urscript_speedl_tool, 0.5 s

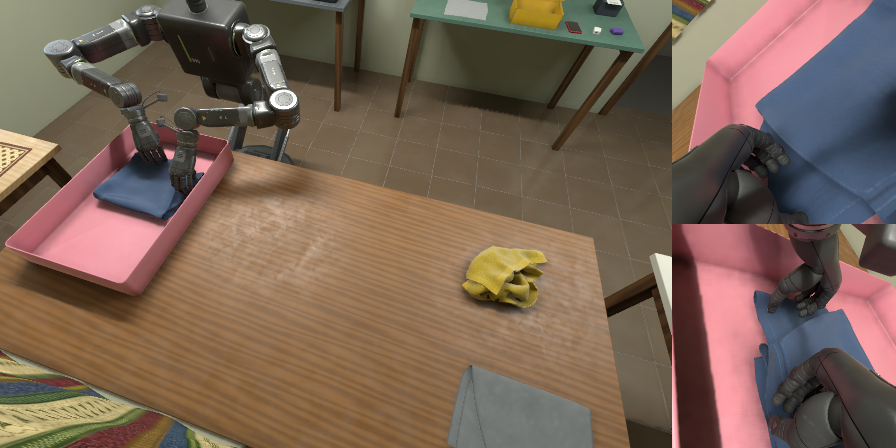R -616 839 872, -5 99 9, 47 10 -88, 8, tips 15 35 125, 21 58 126, 4 59 126, -12 59 122, -27 61 109. L -496 847 755, 0 100 0, 30 0 95, 52, tips 15 -13 125, 21 -80 125, 4 -80 126, -12 -81 121, -28 -83 109. Base. Camera 870, 2 82 57, 100 -2 0

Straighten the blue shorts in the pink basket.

speedl(in_tool([0.004, 0.000, 0.015, 0.00, 0.00, 0.00]), a=5) # right
rq_move(233) # right
set_thumb([0.000, 0.000, 0.000]) # right
set_index([0.000, 0.000, 0.000]) # right
set_middle([0.000, 0.000, 0.000]) # right
set_ring([0.000, 0.000, 0.000]) # right
set_little([0.000, 0.000, 0.000]) # right
speedl(in_tool([0.000, 0.000, 0.000, 0.00, 0.00, 0.00]), a=5) # left
rq_move(114) # left
set_thumb([0.001, 0.001, -0.003]) # left
set_index([0.000, -0.002, 0.000]) # left
set_middle([0.000, 0.000, 0.000]) # left
set_ring([0.000, 0.000, 0.000]) # left
set_little([0.000, 0.000, 0.000]) # left
set_base([0.000, 0.000, 0.000])
